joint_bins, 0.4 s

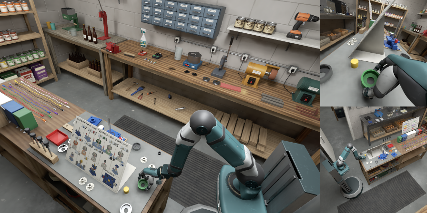R joints 2 43 133 -42 41, 534 17 45, 26 39 -88, 83 -56 0, 36, tips 15 12 124, 15 82 125, 6 43 70. Torso joints 670. Base. Camera 414 505 1008, 12 -78 -61, -97 -22 9

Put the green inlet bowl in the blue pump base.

142 98 110 176 129 54 128 129 128 128 128 128 128 128 126 128 128 128 128
